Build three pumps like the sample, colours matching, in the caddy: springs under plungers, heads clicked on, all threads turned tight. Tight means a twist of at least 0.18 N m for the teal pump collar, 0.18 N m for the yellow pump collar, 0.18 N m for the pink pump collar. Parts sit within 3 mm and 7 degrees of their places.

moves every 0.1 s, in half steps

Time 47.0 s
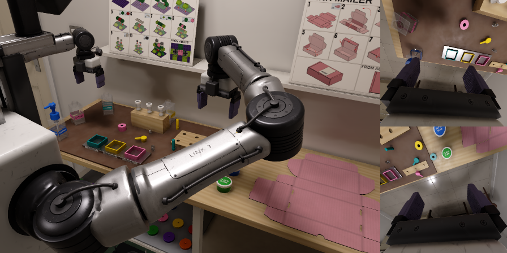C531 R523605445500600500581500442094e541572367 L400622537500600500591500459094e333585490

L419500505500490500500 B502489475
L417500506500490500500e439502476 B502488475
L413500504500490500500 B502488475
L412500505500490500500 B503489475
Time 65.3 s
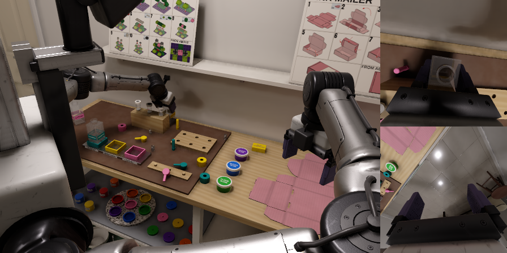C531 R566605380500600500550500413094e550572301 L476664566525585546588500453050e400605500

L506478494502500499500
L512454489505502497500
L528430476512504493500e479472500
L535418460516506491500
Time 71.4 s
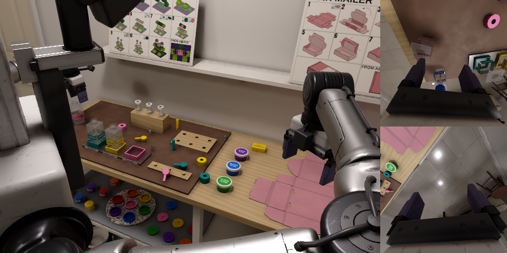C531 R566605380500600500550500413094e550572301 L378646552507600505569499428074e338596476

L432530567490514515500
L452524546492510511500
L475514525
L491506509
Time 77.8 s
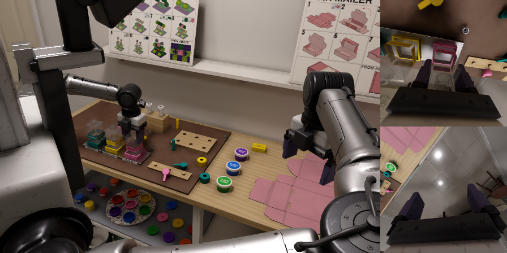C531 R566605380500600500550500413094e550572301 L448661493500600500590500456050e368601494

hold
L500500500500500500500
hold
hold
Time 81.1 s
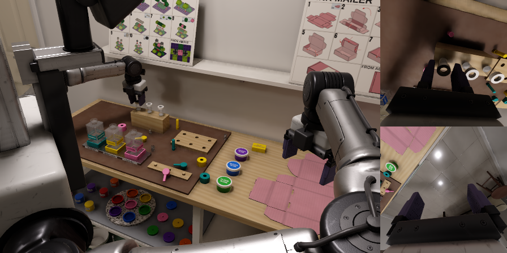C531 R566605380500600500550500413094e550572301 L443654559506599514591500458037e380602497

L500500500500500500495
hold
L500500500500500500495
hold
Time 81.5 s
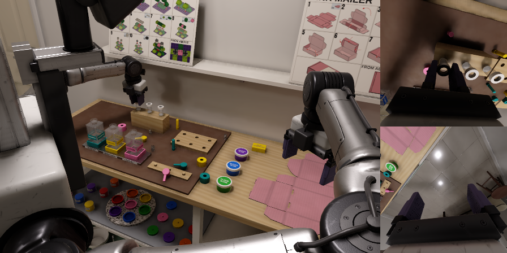C531 R566605380500600500550500413094e550572301 L443654559506599514591500458028e380603497

L500500500500500500495
hold
L500500500500500500495
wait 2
L500468500
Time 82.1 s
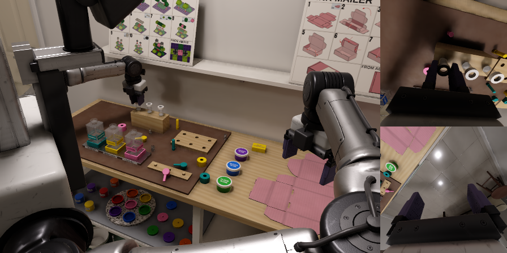C531 R566605380500600500550500413094e550572301 L443653559506599513591500458027e380603497

L500436500
L501418502
L499424498
L489442483
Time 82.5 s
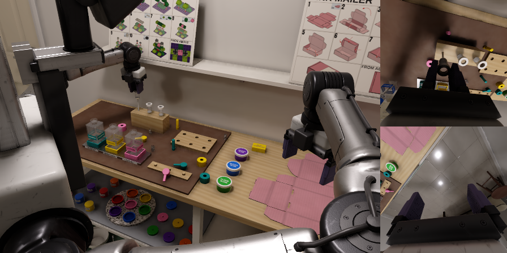C531 R566605380500600500550500413094e550572301 L442637559507599514591500458027e380600498

L474462464
L451470440
L433470418
L421468404
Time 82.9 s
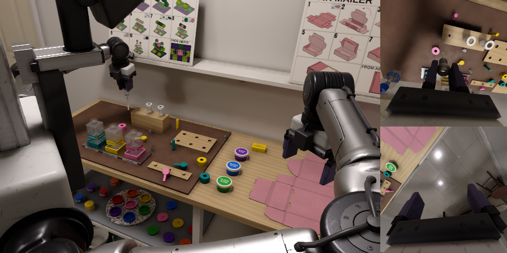C531 R566605380500600500550500413094e550572301 L433631548506599514591500458027e365597493

L418468399
L419466396
L419468396e402490433
L423470405
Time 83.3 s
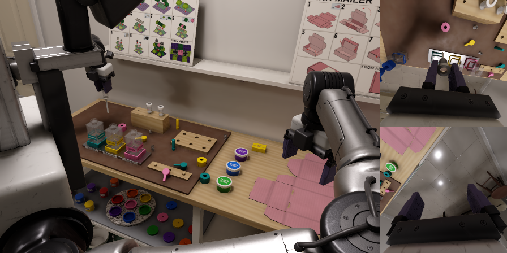C531 R566605380500600500550500413094e550572301 L414624524506599515591500458027e344593481

L434478415
L451496440
L471518463
L488550486
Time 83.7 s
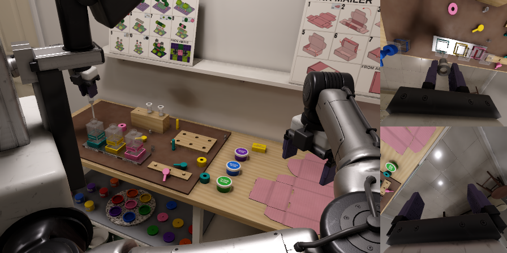C531 R566605380500600500550500413094e550572301 L405624513506599514591500458027e332592470

L497576495e490506490
L500578500
L500562500
L500536500
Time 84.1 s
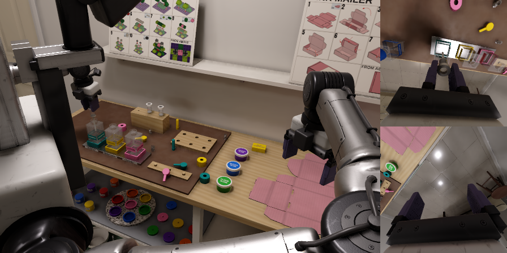C531 R566605380500600500550500413094e550572301 L405639513506599513591500458027e330593468

L500514500
hold
hold
L500502500
L498506501
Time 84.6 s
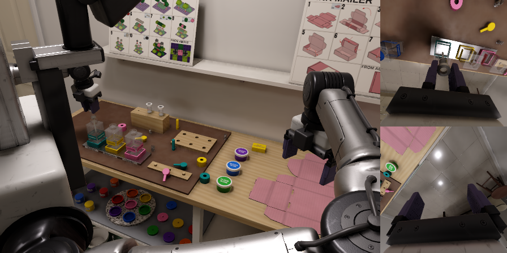C531 R566605380500600500550500413094e550572301 L405640513506599514591500458027e330593468

L498510501
L500514500
L500524500
L500536500
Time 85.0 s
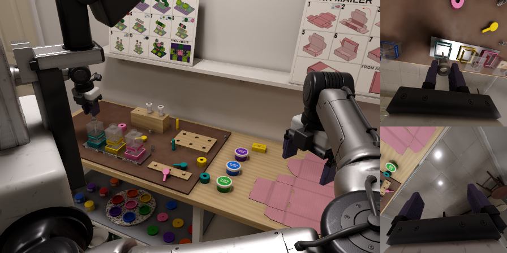C531 R566605380500600500550500413094e550572301 L405644513506599514591500458027e331592468

L500540500
L500536500
L500522500
hold
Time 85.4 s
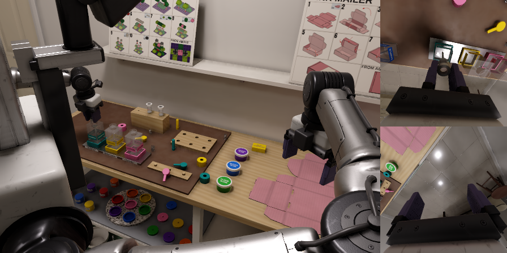C531 R566605380500600500550500413094e550572301 L405650513506599514591500458027e331592469

hold
hold
L500500500500500500513
hold
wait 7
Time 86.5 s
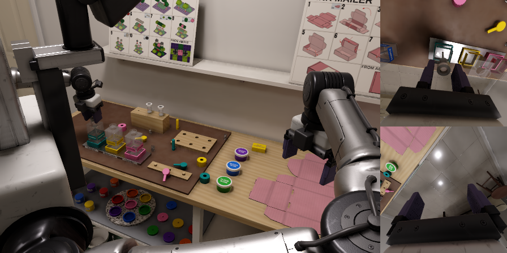C531 R566605380500600500550500413094e550572301 L405650513506599514591500458039e331592469

hold
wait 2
L506472506500500500512
L514446513e510506510
L531448528e523510526
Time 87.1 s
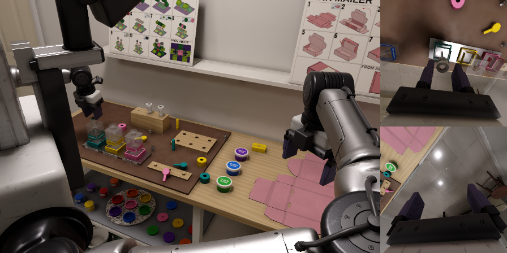C531 R566605380500600500550500413094e550572301 L406645514506599514591500458040e332592470

L551470543e545510546
L573492558e569510565
L588506570
L596512575500502500500
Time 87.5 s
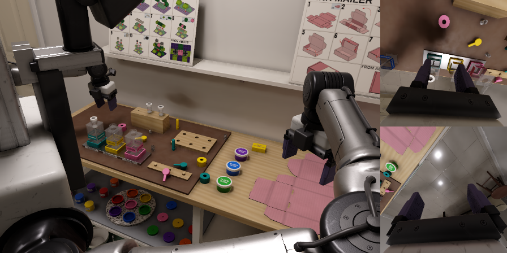C531 R566605380500600500550500413094e550572301 L420642526506599513591500458052e345595482

L597516575
L596514573
L596514573
L596512571
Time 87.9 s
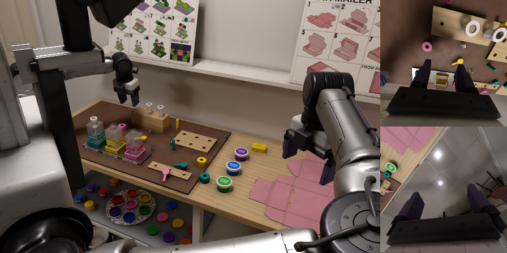C531 R566605380500600500550500413094e550572301 L438644539506599513590500457052e367598494

L588510566
L569510551e585504522
L548510538
L523504522
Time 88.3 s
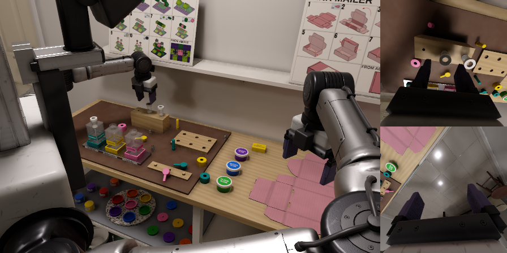C531 R566605380500600500550500413094e550572301 L454647551506599512590500457052e386600499

L507502508502498499500
hold
hold
L500526500501500502495
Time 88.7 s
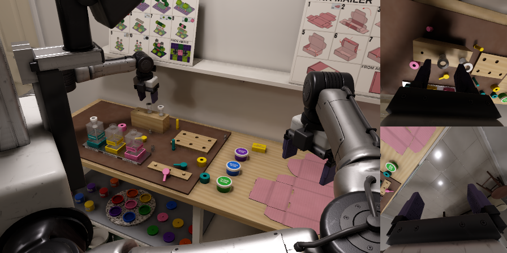C531 R566605380500600500550500413094e550572301 L456647553507599513591500458052e387600499

L500548500
L499542498
hold
L500500500499500498495
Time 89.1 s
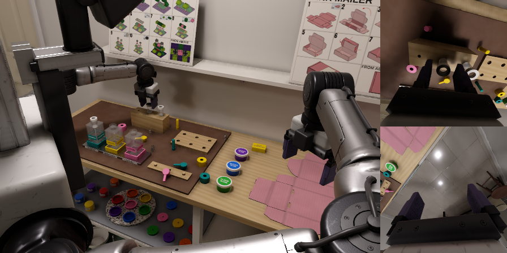C531 R566605380500600500550500413094e550572301 L456654552506599514591500458047e387602499

L501498502
L500500500500500500495
hold
L500500500500500500495
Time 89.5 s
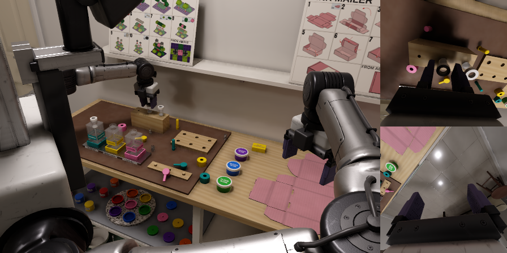C531 R566605380500600500550500413094e550572301 L456654552506599513591500458038e387602499

hold
L500500500500500500495
L500500500
L500500500500500500495
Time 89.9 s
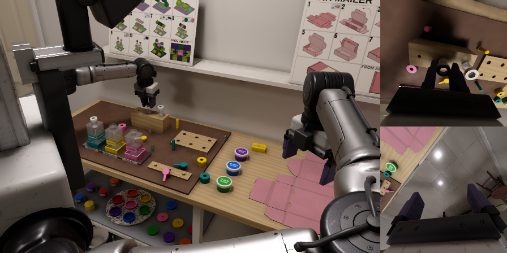C531 R566605380500600500550500413094e550572301 L456654553506599513591500458028e387602499

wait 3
L500500500500500500495
hold
hold
L500468500
L500436500
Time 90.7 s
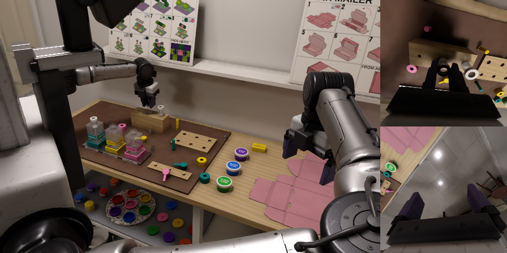C531 R566605380500600500550500413094e550572301 L456652552506599513591500458027e387601499

L501418502
L499426498
L489448481
L476470461
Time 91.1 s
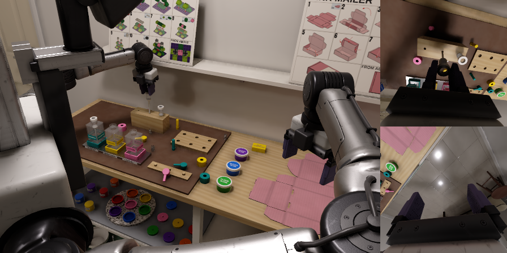C531 R566605380500600500550500413094e550572301 L456637551507599514591500458027e386598499

L458482432
L446482409500500500500
L437478393502500499500
L436470387
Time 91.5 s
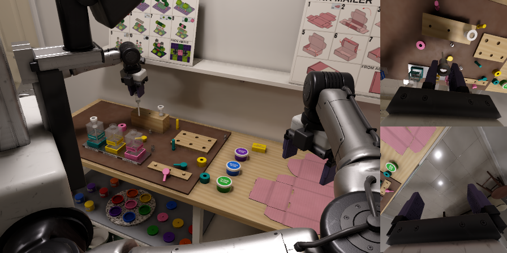C531 R566605380500600500550500413094e550572301 L445633534507599515591500458027e368597494

L437460388
L439454392500500500500
L442458402498500501500
L448468412496500502500e446502468
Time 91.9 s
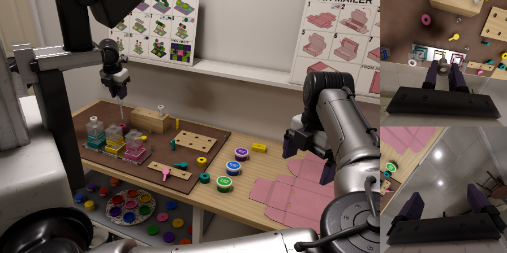C531 R566605380500600500550500413094e550572301 L432624512507598516591500458027e351595486

L464490438e462506475
L480516463496500500500e473506483
L491550484
L497572495
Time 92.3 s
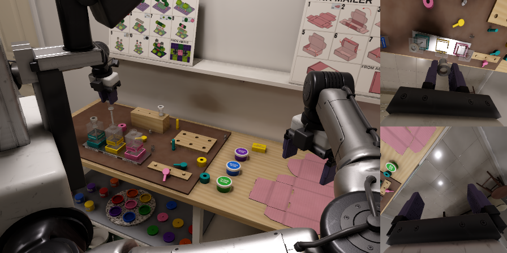C531 R566605380500600500550500413094e550572301 L427625503506599514591500458027e345595482

L500576500
L500564500
L500536500
hold
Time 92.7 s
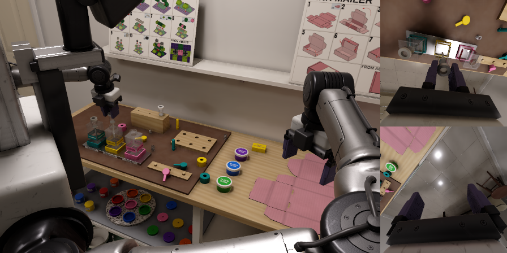C531 R566605380500600500550500413094e550572301 L427640503506599513591500458027e344595481

hold
hold
hold
L500504500
L498508501
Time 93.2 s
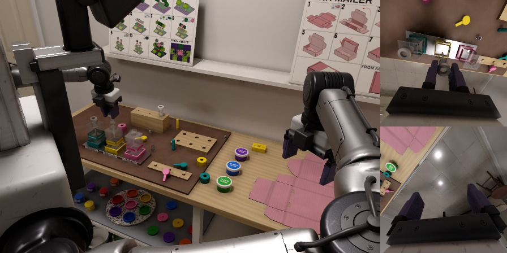C531 R566605380500600500550500413094e550572301 L427640503506599513591500458027e344595481

L498510501
L500514500
L500526500
L500536500
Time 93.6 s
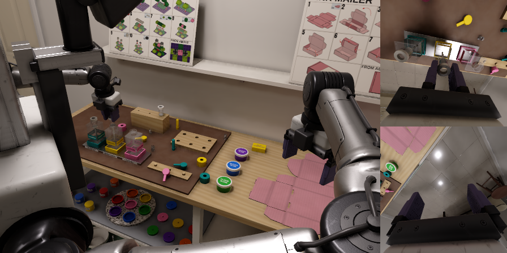C531 R566605380500600500550500413094e550572301 L427644503506599513591500458027e344595481

L500540500
L500536500
L500522500
hold
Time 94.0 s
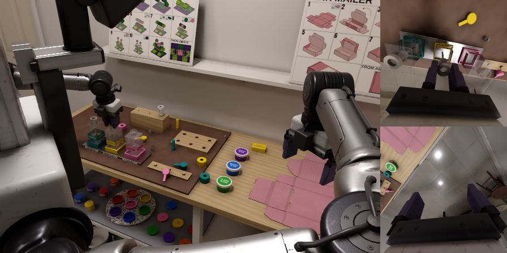C531 R566605380500600500550500413094e550572301 L427650503506599513591500458027e344595481

hold
hold
L500500500500500500513
hold
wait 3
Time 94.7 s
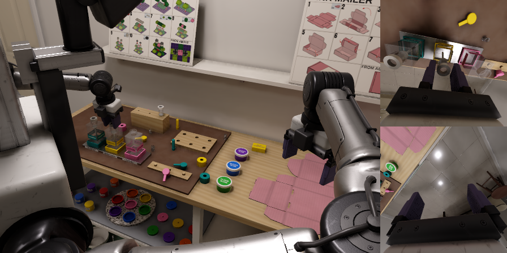C531 R566605380500600500550500413094e550572301 L427650503506599514591500458038e344595481

hold
hold
hold
L507468508500500500512
L517438518
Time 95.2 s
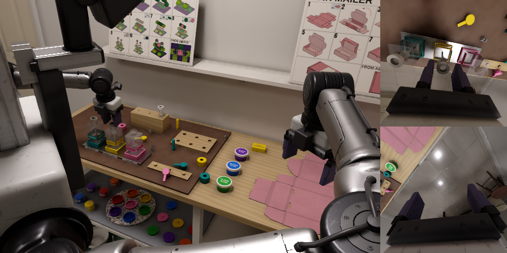C531 R566605380500600500550500413094e550572301 L427646504506599514591500458040e344595481

L534444538504500498500
L554472557506502499500
L576498577508502498500
L591512592509500495500
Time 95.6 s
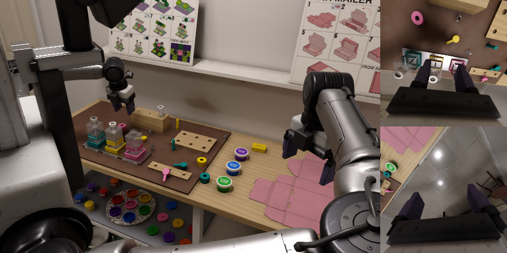C531 R566605380500600500550500413094e550572301 L440641517508598517590500457052e354596488

L599516599509500495500
L599516599510500497500e606510545
L597514595511500496500e607506538
L593514591511500494500e601508527
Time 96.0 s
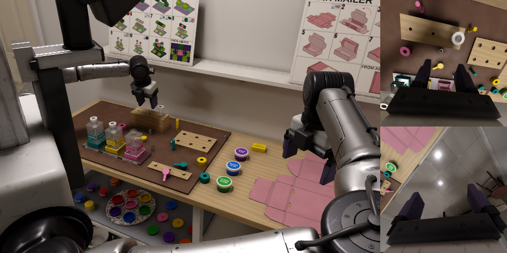C531 R566605380500600500550500413094e550571301 L460644537511597523591500458052e376598497

L574514574509500495500e586508519
L551512552
L527506529504500500500
hold
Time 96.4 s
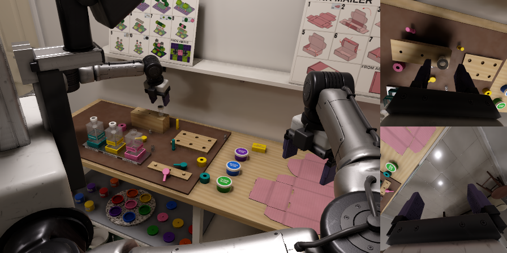C531 R566605380500600500550500413094e550572301 L470646546512596526591500458052e390599499

hold
hold
hold
L500530500502500499495
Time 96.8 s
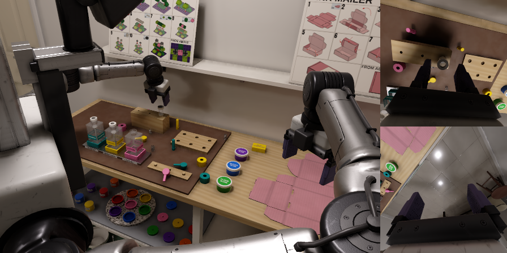C531 R566605380500600500550500413094e550572301 L470646546512596527591500458052e390599499

L500552500
L499544498
L500516500499500498495
hold
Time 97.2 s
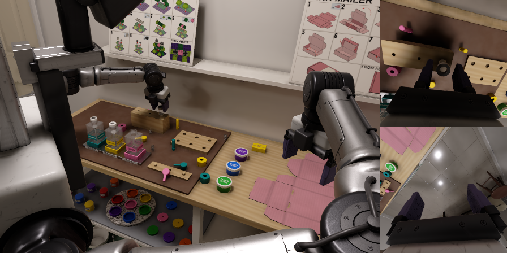C531 R566605380500600500550500413094e550572301 L470654546513595527591500458043e390602499

L498500501500500500495
L500500500
L500500500500500500495
hold
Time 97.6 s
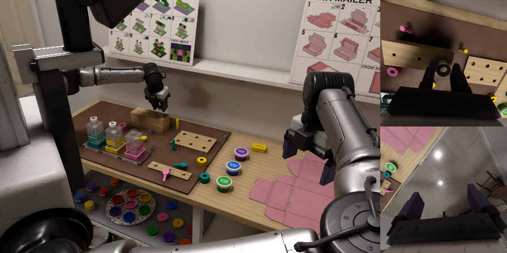C531 R566605380500600500550500413094e550572301 L470654546513595527591500458033e390602499

L500498500500500500495
hold
L502500499500500500495
hold
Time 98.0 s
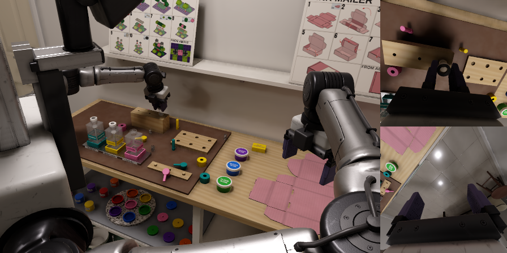C531 R566605380500600500550500413094e550572301 L470654546513595527591500458027e390602499

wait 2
L500500500500500500495
L500496500
L500468500
L500438500
